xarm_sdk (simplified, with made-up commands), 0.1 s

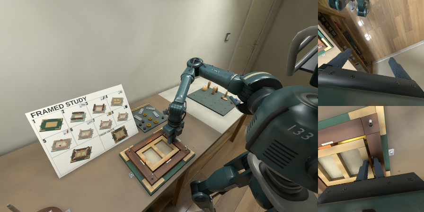R 364 -221 849, 0 0 -100, -76 -65 0, 18. L 349 290 1057, 0 0 -100, 0 100 0, 110. Base. Camera 482 296 1432, -6 -82 -57, -100 3 6
right.set_servo_cartesian([364.5, -220.5, 848.7, 180.0, 0.0, -49.6])
right.set_gripper_position(141)
left.set_servo_cartesian([348.6, 289.7, 1056.6, -180.0, 0.0, 180.0])
left.set_gripper_position(850)
base.move(0.0, 0.0, 0.0)

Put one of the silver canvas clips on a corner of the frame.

right.set_servo_cartesian([364.6, -221.9, 855.7, 180.0, 0.0, -49.7])
left.set_servo_cartesian([348.7, 289.7, 1056.6, -180.0, 0.0, 180.0])
base.move(0.1, 0.0, 0.0)
